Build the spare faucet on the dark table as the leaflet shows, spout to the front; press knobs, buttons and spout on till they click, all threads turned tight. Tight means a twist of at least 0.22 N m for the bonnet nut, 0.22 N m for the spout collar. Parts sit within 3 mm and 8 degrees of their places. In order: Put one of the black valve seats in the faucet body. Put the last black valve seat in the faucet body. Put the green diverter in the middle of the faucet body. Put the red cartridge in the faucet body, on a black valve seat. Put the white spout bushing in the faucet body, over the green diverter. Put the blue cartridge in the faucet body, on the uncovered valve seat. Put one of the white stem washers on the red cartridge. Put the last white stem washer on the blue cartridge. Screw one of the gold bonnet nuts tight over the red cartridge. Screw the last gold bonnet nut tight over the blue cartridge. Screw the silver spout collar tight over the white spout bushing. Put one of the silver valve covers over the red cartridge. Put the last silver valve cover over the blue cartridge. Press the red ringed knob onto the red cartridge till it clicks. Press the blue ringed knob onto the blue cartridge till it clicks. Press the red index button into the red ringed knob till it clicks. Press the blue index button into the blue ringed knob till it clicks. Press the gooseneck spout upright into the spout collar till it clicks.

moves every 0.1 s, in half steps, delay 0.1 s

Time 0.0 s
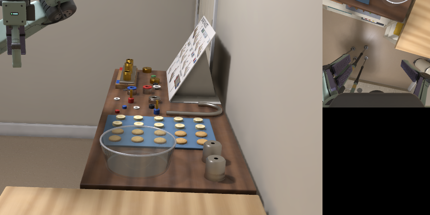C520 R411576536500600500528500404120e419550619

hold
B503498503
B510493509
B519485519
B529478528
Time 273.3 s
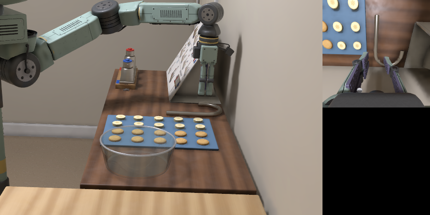C520 R538618633499600500495500600040e453566662

R501524503
hold
hold
hold
hold
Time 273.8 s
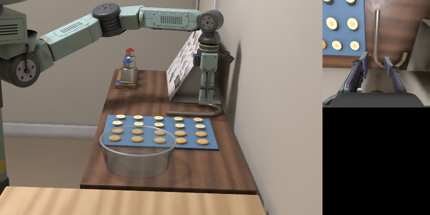C520 R538623634500600500495500600040e453569663

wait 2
R497518497500502500492
R495538496500506500500
R494558498500508500500
R498564499498506499500
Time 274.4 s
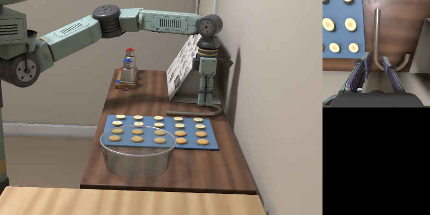C520 R538628633500600500497500600032e453570664

R498556499
R500540500500502500500
R500520500
hold
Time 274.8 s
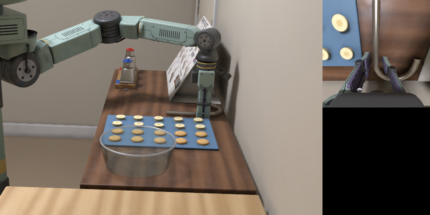C520 R538638633500600500500500600032e453575666

hold
R500498500500500500474
hold
hold
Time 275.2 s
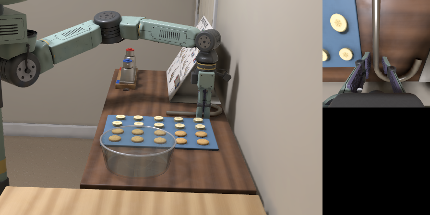C520 R537638633500600500500500600027e453576666

hold
hold
hold
hold
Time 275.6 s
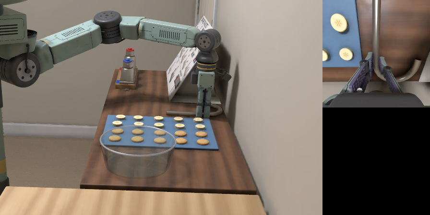C520 R538638633500600500500500600015e453576666

hold
hold
hold
R498480499
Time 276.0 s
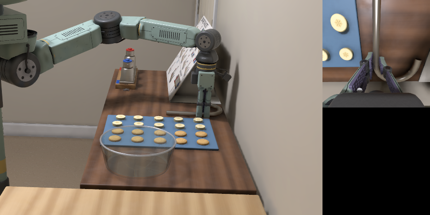C520 R538638633500600500500500600015e453575666

R494458500
R479432499
R456424497
R425422497
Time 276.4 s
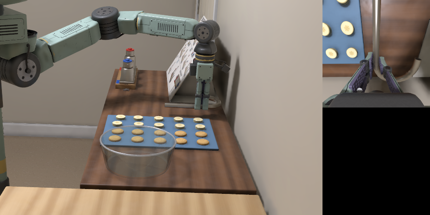C520 R535629633500600500500500600015e452572666

R398432496e430474549
R381444496e418488558
R374454498
R377458501
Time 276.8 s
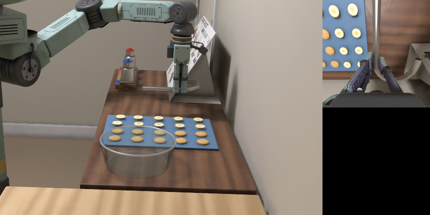C520 R514615632501600500500500600015e437565675

R375456505
R379456512499498502500
R385456519500496500500
R393454528500492494500
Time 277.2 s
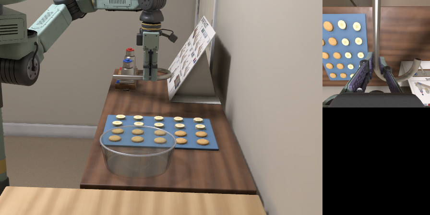C520 R489607634501600500499500600015e417560683

R399452534500486489500
R411454541500478481500
R423456545503472473500
R432456555506464466500e366526502
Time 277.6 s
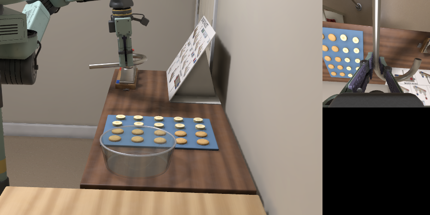C520 R469597641513599502487500599015e391559687

R439454563509458463500
R449454571514456460500
R461454575518454460500
R468454584521452459500
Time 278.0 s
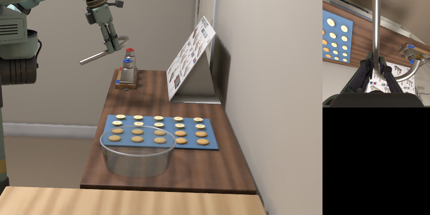C520 R457588654537591517459500591015e364564686

R477454589524454462500
R484454598528454463500
R491452605533454465500
R499454610535454468500
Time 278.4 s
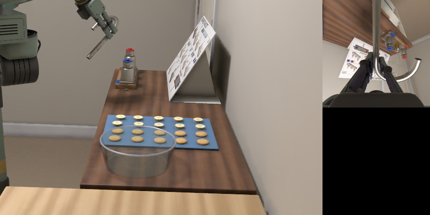C520 R453579673549574546432501573015e346566679

R508452617538452471500e494468481
R517454620541452474500e529478508
R522456624544452477500e555482524
R526466617543454481500e573490534
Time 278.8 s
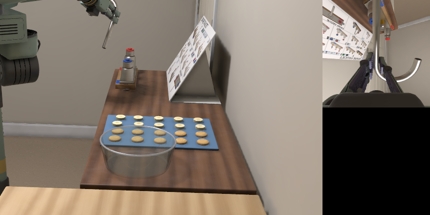C520 R455569698541548578411501546015e345562676

R527476611544454484500e583480529
R526498596542456489500
R521518584541460493500
R517544565535468496500
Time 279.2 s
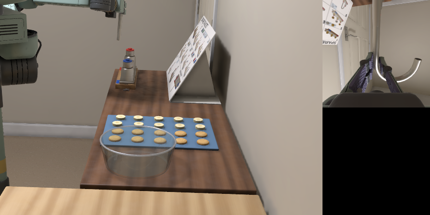C520 R459566720516519597401501516015e360558682

R514564551526474499500
R510580533517482500500
R507586517510490501500e548520519
R502572507506496502500e530512511
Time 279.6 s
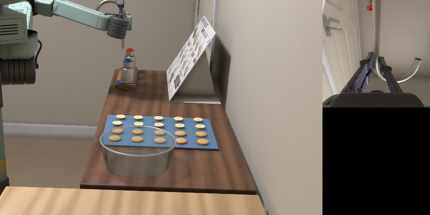C520 R462579729500502600400502500015e374559686

R499548502502498501500e519508507
R500522500
hold
hold
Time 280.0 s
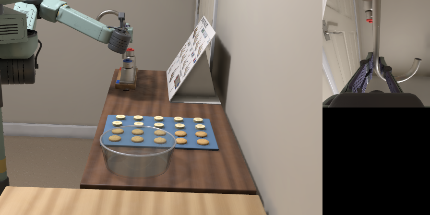C520 R462588730498500600400502498015e379561688

R501500498
hold
R500500500
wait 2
R511500506
R521502514
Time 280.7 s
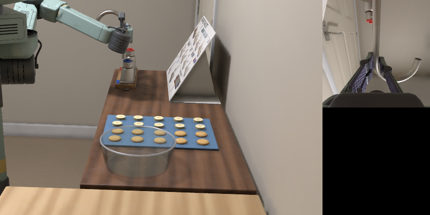C520 R462588730498500600400501498015e379561688

R526502518
R522502516
R514500509
R505502504
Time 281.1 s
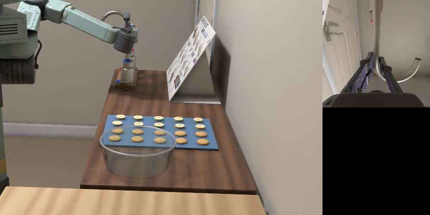C520 R467589733498500600400501498015e383563689

R500508500
R498514499
R500518500
R500518500
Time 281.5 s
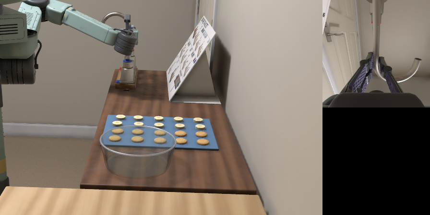C520 R467591733498500600400501498015e383564690

hold
R500504500
hold
hold
R500510500
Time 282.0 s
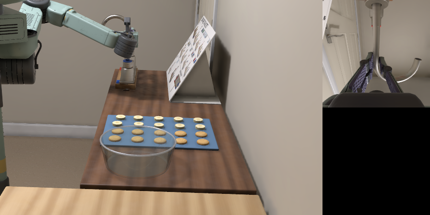C520 R467593733498500600400501498015e384565690

R500522500
R500528500
R500524500
R500516500
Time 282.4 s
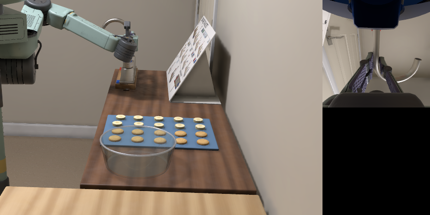C520 R467597733498500600400501498015e385567691

hold
hold
R500508500
R500516500
R500522500
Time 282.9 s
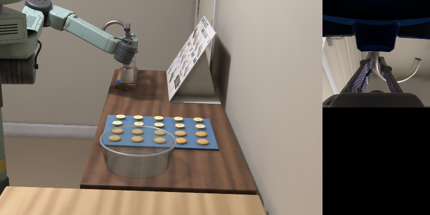C520 R467599733498499600400502498015e385568691

R501528503
R501530504e507500498
R501530504e508492496
Re505496498
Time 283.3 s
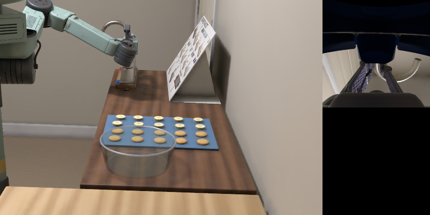C520 R467599733498497600400502498015e386568691

hold
hold
R499520502
R499512502
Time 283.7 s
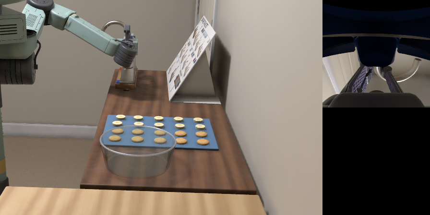C520 R467599733498497600400502498015e387566691

R497504501
R498498499
hold
hold
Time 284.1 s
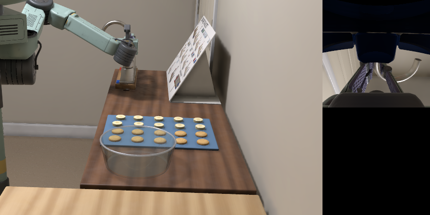C520 R467599733499498600400501499015e386566690

R498498499498500499523
hold
hold
hold
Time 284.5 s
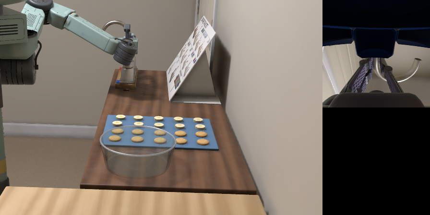C520 R467599733499499600400501499019e386565690

hold
hold
R501500498
R500498481
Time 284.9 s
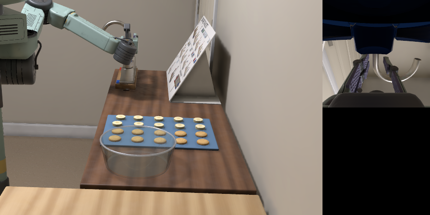C520 R467599733499500600400501499038e386565690

R501494462
R502480441
R502466435e519470488
R503450437e519446475
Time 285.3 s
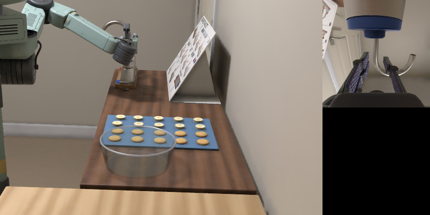C520 R467597726499500600400501499038e387565690

R502440452500498500500e511434468
R501446466e506446472
R499462478e500466481
R499482491e499484491
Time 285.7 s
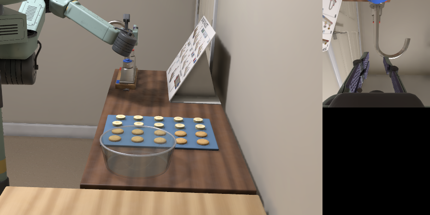C520 R467586715499500600400501499038e390553685

hold
hold
hold
hold
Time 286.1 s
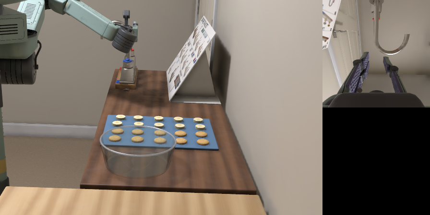C520 R467584714498500600400501498038e390551683

hold
hold
hold
hold
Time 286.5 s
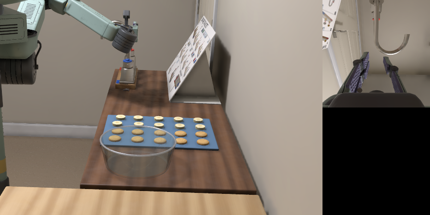C520 R467584714498500600400501498038e390551683

hold
hold
hold
hold
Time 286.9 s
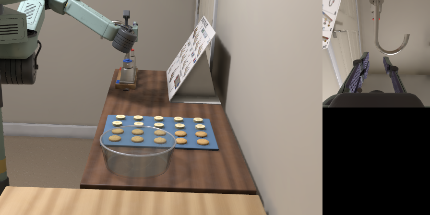C520 R467584714498500600400501498038e390551683

done
